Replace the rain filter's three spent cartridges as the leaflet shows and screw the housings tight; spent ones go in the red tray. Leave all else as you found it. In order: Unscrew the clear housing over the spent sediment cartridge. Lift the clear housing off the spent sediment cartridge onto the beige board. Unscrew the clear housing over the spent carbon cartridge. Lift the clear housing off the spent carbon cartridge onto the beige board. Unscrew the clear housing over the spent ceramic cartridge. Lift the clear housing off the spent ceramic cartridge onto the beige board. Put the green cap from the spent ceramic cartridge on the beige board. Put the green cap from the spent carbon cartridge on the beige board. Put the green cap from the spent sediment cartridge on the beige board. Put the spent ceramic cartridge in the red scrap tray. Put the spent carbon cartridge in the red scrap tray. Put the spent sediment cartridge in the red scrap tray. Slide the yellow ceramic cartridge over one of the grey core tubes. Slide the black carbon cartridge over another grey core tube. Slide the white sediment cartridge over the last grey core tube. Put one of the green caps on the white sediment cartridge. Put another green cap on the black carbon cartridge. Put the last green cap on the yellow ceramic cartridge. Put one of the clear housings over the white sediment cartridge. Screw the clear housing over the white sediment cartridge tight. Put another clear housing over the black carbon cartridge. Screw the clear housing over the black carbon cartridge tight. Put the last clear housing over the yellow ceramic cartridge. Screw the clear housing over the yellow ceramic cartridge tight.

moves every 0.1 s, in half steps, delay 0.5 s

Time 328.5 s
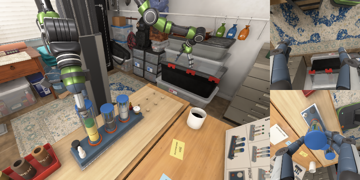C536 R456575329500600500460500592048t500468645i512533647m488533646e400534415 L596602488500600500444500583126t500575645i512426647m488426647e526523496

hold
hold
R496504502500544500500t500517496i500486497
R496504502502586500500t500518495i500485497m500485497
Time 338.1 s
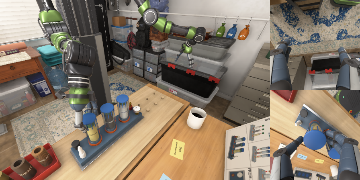C536 R456589329500600501496499600061t500460646i512538646m488538646e404533415 L596602488500600500444500583126t500575645i512426647m488426647e526523496

R496504501502562500500t500521493i500483496m500483496
R496504499502598500500t500533487i500473492m500474493
R496502501500618500500t500531488i500475493m500476493
R494500501498624502500t500528490i500477494m500478494
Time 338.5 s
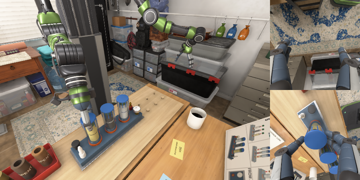C536 R456589329500600500461500592052t500465646i512534647m488534646e400535416 L596602488500600500444500583126t500575645i512426647m488426647e526522496

R496500502498624502500t500525492i500479495m500479495
R496500502500624502500t500524493i500480495m500481496
R496500502500622502500t500523494i500481496
R496500502500622502500t500522494m500482496
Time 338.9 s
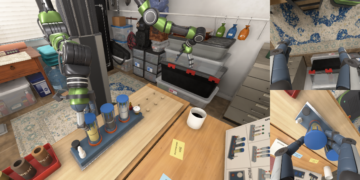C536 R456590328501600501501499600047t500468644i512532646m488532646e402533415 L596602488500600500444500583126t500575645i512426647m488426647e526522496

R496500502500622502500i500482496
R494500503500600502500t500512497i500491498m500491498
Rt500501500i500501500m500500501
R496500502t500499500i500501500m500502500
